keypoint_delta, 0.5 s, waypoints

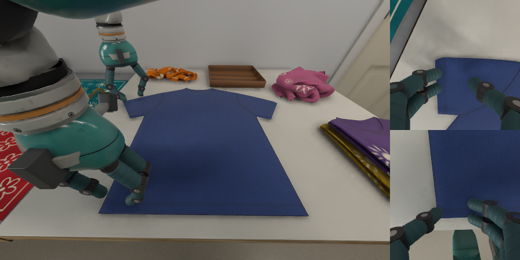R -123 216 98, 0 100 0, 100 0 1, 34, tips 0 -26 145, 12 25 146, -12 25 146. L -204 212 410, -2 100 1, 87 1 49, 36, tips 0 27 146, 12 -26 146, -12 -26 146. Base. Head 0 42. Camera 1049, 0 67 74, 100 0 0

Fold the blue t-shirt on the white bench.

R500508499496501500505501500t500498501i500501501m500501501 L499516500505499503498499497t500500500i500500500m500500500 B500500500 E499500
